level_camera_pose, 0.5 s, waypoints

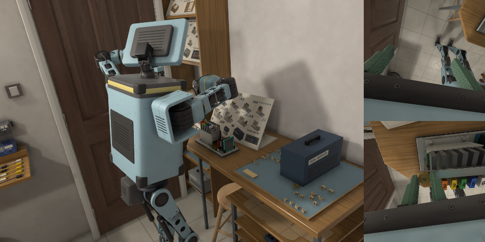R 58 633 1541, 0 100 0, 62 0 -78, 22. L -207 443 1721, 0 100 0, 60 0 -80, 110. Base. Camera 791, -4 39 92, 99 12 0
R515658635500600500562500422022 L448611680500600500560500420110 B500500500

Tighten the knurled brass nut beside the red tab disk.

R514658635500600500464500407015
